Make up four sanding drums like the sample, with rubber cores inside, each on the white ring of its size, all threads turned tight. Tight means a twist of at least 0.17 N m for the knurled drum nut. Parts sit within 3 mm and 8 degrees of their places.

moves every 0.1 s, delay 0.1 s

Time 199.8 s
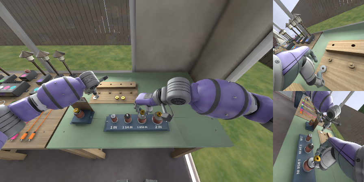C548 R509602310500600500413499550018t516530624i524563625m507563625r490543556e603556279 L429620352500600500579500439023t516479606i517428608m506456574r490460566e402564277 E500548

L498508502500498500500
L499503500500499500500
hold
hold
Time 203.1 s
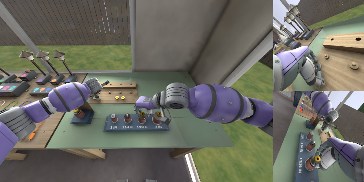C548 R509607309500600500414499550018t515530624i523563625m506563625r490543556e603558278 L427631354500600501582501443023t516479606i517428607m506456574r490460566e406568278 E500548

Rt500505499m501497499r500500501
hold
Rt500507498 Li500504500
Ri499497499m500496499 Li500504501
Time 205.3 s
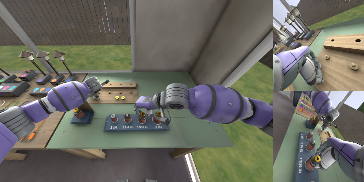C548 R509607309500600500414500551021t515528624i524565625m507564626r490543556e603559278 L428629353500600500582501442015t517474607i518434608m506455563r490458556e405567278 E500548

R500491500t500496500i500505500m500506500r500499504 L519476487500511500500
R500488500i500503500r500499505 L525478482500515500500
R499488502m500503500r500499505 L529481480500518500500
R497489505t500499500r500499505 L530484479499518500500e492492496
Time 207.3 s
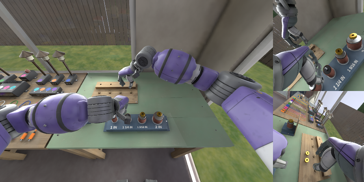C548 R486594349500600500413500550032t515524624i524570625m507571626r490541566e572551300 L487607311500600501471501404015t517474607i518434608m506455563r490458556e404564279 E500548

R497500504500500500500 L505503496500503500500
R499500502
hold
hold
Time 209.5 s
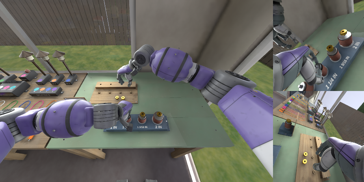C548 R485593351500600500413500550032t515524624i524570625m507571626r490541566e569551301 L490614309500600500466500406015t517474607i518434608m506455563r490458556e405567277 E500548

hold
hold
L500500500500501500500t500498499i500504498r500499500
R500501500500501500500 Lt500499500i500502500
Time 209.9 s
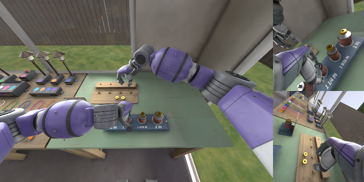C548 R485593351500600500413500550032t515524624i524570625m507571626r490541566e569551301 L490615309500600500466500406015t517474607i518434608m506455563r490458556e405568277 E500548

L500500500500501500500t500501500i500499500r500501500
R499502500500502500500 L500499500i500498500r500501500
R499503500500503500500 L500494500t500503500i500497500
R499504499500504500500 L500489500t500503500i500497500
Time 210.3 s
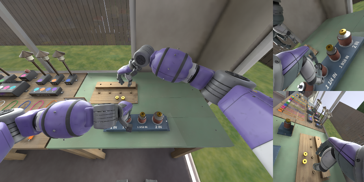C548 R485594352500600500414500552032t515524624i524570625m507571626r490541566e569551301 L490615309500600500465500406016t517475607i517433608m506455563r490458556e405567277 E500548

R499505499500505500500 L500484500t499504500i499495500m500501505r500501504
R498506500500506500500 L499480501m500501506r500501505
R498507500500506500500 L493481505500501500500m500500506r500500507
R498507500500506500500e499501500 L485485510500503500500m500500506r500501506
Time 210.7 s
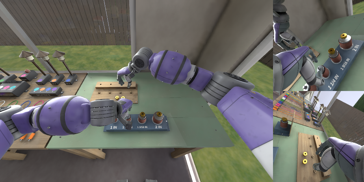C548 R484596351500600500419500558032t515524624i524570625m507571626r490541566e569552301 L489608309500600500465500407022t517479607i517428608m506456567r490459559e405565279 E500548

R497508500500507500500e499501500 L475486517500504500500m500500505
R497507500500508500500e498503499 L466487522500505500500
R497508499500508500500e497505498 L460488525500506500500m500500502r500500501
R498508500500508500500e497505499 L458488527500506500500
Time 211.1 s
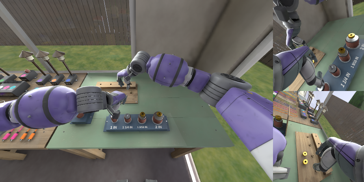C548 R483599351500600500426500567032t515524624i524570625m507571626r490541566e568554301 L477601317500600500458500409023t516479607i516427608m506456573r490460565e392553272 E500548

R498509500500508500500e497505499 L458490528500506500500
R498509500500508500500 L458491528500506500500
R497507500500508500500 L458491527500506500500
R497508499500508500500 L457492527500506500500
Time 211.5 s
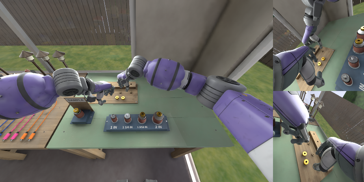C548 R482603351500600500435500576032t515524624i524570625m507571626r490541566e566556300 L459597330500600500450500413023t516479607i516427608m506456574r490460566e385545264 E500548

R498508500500508500500 L457493528500507500500
R498508500500508500500 L458494528500507500500
R498508500500508500500 L458495527500506500500
R498508500500507500500 L461496526501506500500e501495504
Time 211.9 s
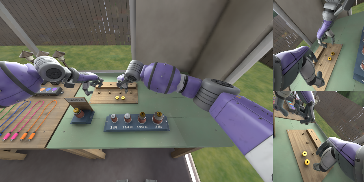C548 R481606351500600500443500582032t515524624i524570625m507571626r490541566e564558300 L442594340500600499443500418023t516479607i516427608m506456574r490460566e383542262 E500548

R498508500500507500500 L468498521501505500500
R498508500500508500500 L474500517500504501500
R497508499500508500500 L483503511500503501500
R497508499500508500500 L491504506
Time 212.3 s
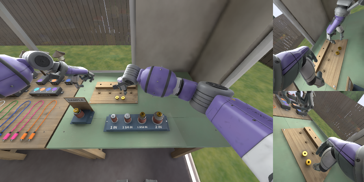C548 R480610351499600500455500589032t515524624i524570625m507571626r490541566e561562299 L427593350501600499436500423023t516479607i516427608m506456574r490460566e385542264 E500548

R498508500500508500500 L496503502
R498508500501508500500
R497508500501507500500
R498507500500507500500
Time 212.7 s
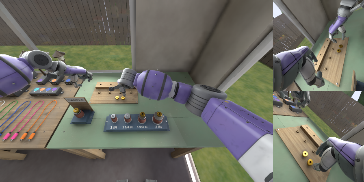C548 R479614351499600501466499594032t515524624i524570625m507571626r490541566e558564298 L425594351500600500436500423023t516479607i516427608m506456574r490460566e385542265 E500548

R498507500499507500500
R498506499500506500500
R498505499500505500500
R499505500500505500500
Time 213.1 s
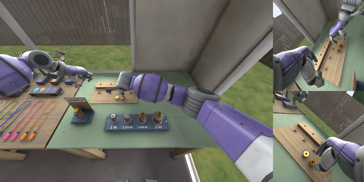C548 R478617351499600500475500597032t515524624i524570625m507571626r490541566e555566298 L425594351500600500436500423023t516479607i516427608m506456574r490460566e385542264 E500548

R499505500500504500500
R499504500500503500500e496499501
R499503500500503500500
hold
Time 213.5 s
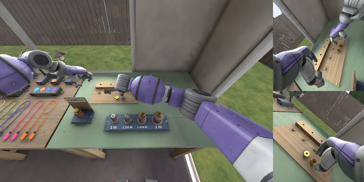C548 R478618351499600500481500598032t515524624i524570625m507571626r490541566e553566298 L425594351500600500436500423023t516479607i516427608m506456574r490460566e385542265 E500548

R500502500500501500500
R500501500500501500500
hold
hold
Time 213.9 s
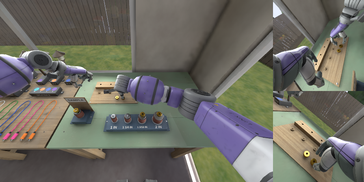C548 R478619351499600500483500598032t515524624i524570625m507571626r490541566e553567297 L425594351500600500436500423023t516479607i516427608m506456574r490460566e385542265 E500548

R500504500500500499500
R500509500
R499512499
R499512499
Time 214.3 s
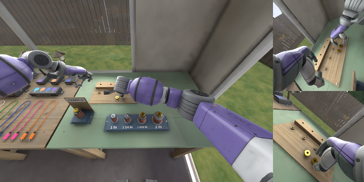C548 R478621351500600500483500598032t515524624i524570625m507571626r490541566e552567297 L425594351500600500436500423023t516479607i516427608m506456574r490460566e385542265 E500548

R500510500
R500509500t500503500i500499501m500496500
R500506500t500505500i500493501m500494500
R500503501t500505500i500496500m500494500
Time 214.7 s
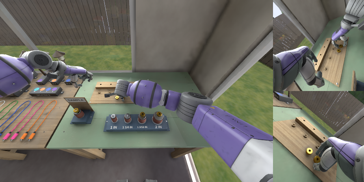C548 R477626351500600500483500598029t515525624i524569626m507569626r490541566e551569296 L425594351500600500436500423023t516479607i516427608m506456574r490460566e385542265 E500548

Rt500505500i500493500m500494500
Rt500505500m500495500
Rt500503499i500498499m500498499
Rt501507498i499497499m499496498r500500498
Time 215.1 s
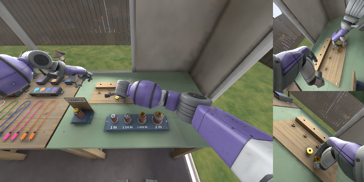C548 R477626351500600500483500598020t515529625i524563626m507564626r490541566e551570296 L425594351500600500436500423023t516479607i516427608m506456574r490460566e385542265 E500548

Rt501512496i499495498m499494497r500500497
Rt501512496
Rt501513496i499493498m500493497r500500497
Rr500500497 Lt501502503i500497505m500500504
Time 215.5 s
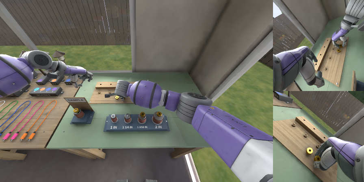C548 R477626351500600500483500598018t515530624i524562625m506564625r490541562e551570296 L425594351500600500436500423023t516479607i516427608m506456574r490460566e385542265 E500548

Lt502510512i501487514m499496522
Rr500500497 Lt502521516i504475516m499473543
Lt500527513i506473510m500448545
Lt500522505i505485503m501445527
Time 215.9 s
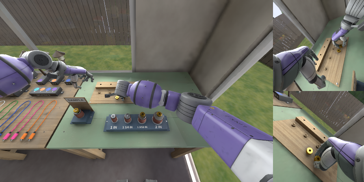C548 R477626351500600500483500598018t515530624i523562625m506563625r490541559e551570296 L425594351500600500436500423055t518494621i518406624m505444609r490460566e385542265 E500548

Rt500512497m500493497r500501498 Lt498512500i504495500m501465507
Lt497505499i502498500m501483500
hold
Rr500501499 Lt499497501i501500500m500501500
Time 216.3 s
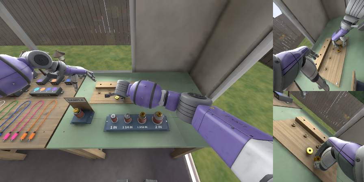C548 R477626351500600500483500598018t515530624i523562625m507563625r490542557e551570296 L425594351500600500436500423096t515512623i523396625m506395625r490460566e385542265 E500548

R500499499 L501501500t500491501i500506500m500509500
R500497499t501509498i500497499m499495498r500501499 L502502500500501500500t500485501i500511500m500512500
R501494499 L506503500t500487500i500511500m500512500
R501491498500499500500 L509505500500501500500t500490500i500511500m500512500
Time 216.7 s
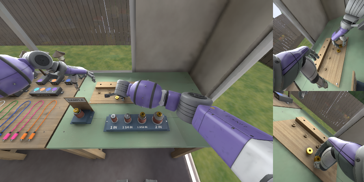C548 R478625351500600500483500598018t515529624i524562625m506563625r490543556e552569296 L426595351500600500435500424076t515498625i523407625m506407625r490460566e385542265 E500548

R502488493500498500500 L513508500500502500500t500489500i500512500m500512500
R503485488500496500500 L517510501500502500500t500486500i500511500m500512500
R505482482500494500500e517493503 L521513501500502500500t500488500i500511500m500512500
R506481478500492499500 L524514500500503500500t500490500i500512500m500512500
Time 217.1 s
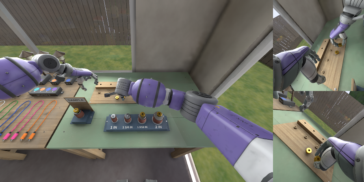C548 R479619347500600501478499598018t515529624i524562625m506563625r490543556e555569296 L432598352500600500433500425051t515486625i523419625m506420625r490460566e386544267 E500548

R507480475499491500500 L526515500500503500500t500500499i500501500m500501500
R507480473499490500500t500511497i499495499m500494498 L526516500500503500500t500495499i500503499m500503499r500500499
R508480472500489500500t501513497 L527517500500504500500t500498500i500503500m500502500r500500501
R508481471500489500500i499494498m500493497 L527516501500504500500m500504500
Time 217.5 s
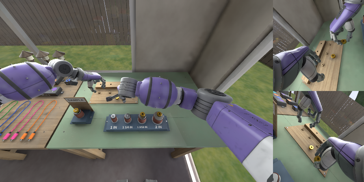C548 R482611336500600501465499594018t515530624i524562625m506563625r490543556e564566296 L443605352500600499430500429039t515479624i523426625m506426625r490460565e390548271 E500548

R508482470499489500500e519491499 L527516501500503500500i500500501m500501500r500500501e511507512
R508484470499490499500e517490499 L526516500501503500500t500494499i500502499m500503499r500500499e511506511
R508486470499489499500t501513496e516492498 L526515500501503500500t500499500i500501500m500501500r500500499
R507488472499490500500e515495497 L523514500500502500500t500497500i500504500m500502500
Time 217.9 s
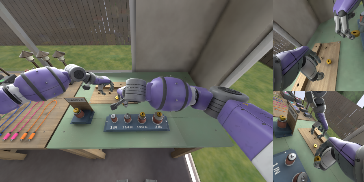C548 R485603322500600501450499587017t515530624i524561625m506563625r490543556e572563296 L455612352500600500426500432031t515476624i523429625m506430625r490460566e395551276 E500548

R507491474499491500500e514496497 L521513500500502500500t500502500i500500501m500499500
R506495478500492500500t500511497i499496499m500494498 L518511501500502500500t500501500m500499500r500500501
R505500483500493500500t500509498i499497500m500495499 L515509501500502499500
R503504488499495500500i499497499 L512507500i500500499
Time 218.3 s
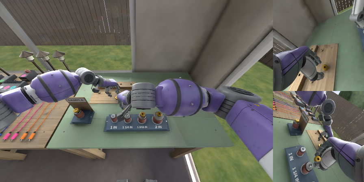C548 R488600311500600501438499578018t515530624i524562625m506564626r490543556e579561294 L465618352500600500424500435032t515476624i523430626m506430625r490460566e401556281 E500548

R502506492499497500500m500494498 L508505500500501500500
R501506496 L505503500
R500504499 L502501500
L501501500
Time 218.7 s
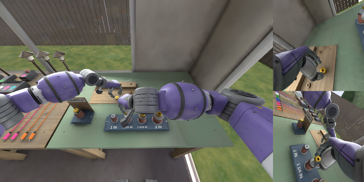C548 R489602309500600500436500577018t514530624i524562625m506563626r490543556e580562293 L467619352500600500423500436032t515476624i523430625m506430625r490460566e402557281 E500548

hold
R500500500 L500500500
hold
R500501500 L499500500
R501502499 L499502500
R501503499 L499504500
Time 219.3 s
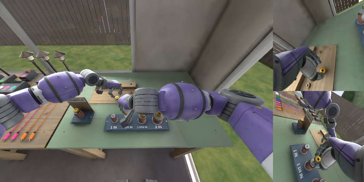C548 R489603309500600500436500577018t514530624i524562625m506563626r490543556e580563293 L467620352500600500423500436032t515476624i523430625m506430625r490460566e402557281 E500548

R500504500 L500505500
R500504500 L500505500
R500504500 L500505500
R500503500 L500505500
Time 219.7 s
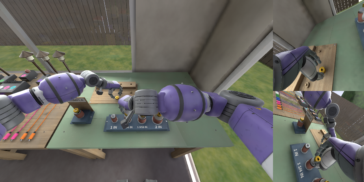C548 R489605309500600500436500577018t514530624i524562625m506563626r490543556e581564292 L467622352500600500423500436032t515476624i523430625m506430625r490460566e403558281 E500548

R500503500 L500505500
R500503500 L500505500
R500503500 L500505500
R500503500 L500505500
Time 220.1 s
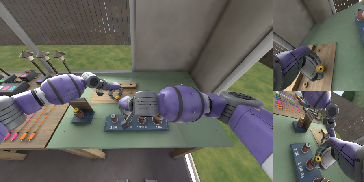C548 R489606309500600500436500577018t514530624i524562625m506563626r490543556e581564291 L467624352500600500423500436032t515476624i523430625m506430625r490460566e403559281 E500548

R500503500 L500505500
R500502500 L500504500
R500502500 L500503500
hold
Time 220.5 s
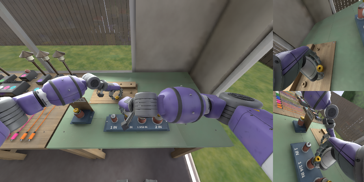C548 R489607309500600500436500577018t514530624i524562625m506563626r490543556e581565291 L467626352500600500423500436032t515476624i523430625m506430625r490460566e404560281 E500548

R500501500
Lt500498500i500502500m500503500
L500500500t500492500i500508500m500508500
Rt501511497 Lt500498500i500500501m500501500r500500499
Rt501512496i499496499m500493497 Lt500494499i500502500m500502500r500500498
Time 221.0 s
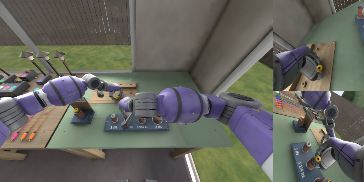C548 R489607309500600500436500577018t514530624i524562625m506563626r490543556e580565291 L467626352500600500423500436027t515474624i523433625m506433625r490460566e404560281 E500548

Rt501513496i499495499 Lt500498500i500503500m500503500r500500499
Lt500497500i500506499r500500501
Rt501509498i499497499m500494498 Lt500503501i500501500m500505500r500500501
Rt501510498 Lt500497499i500501499m500500499
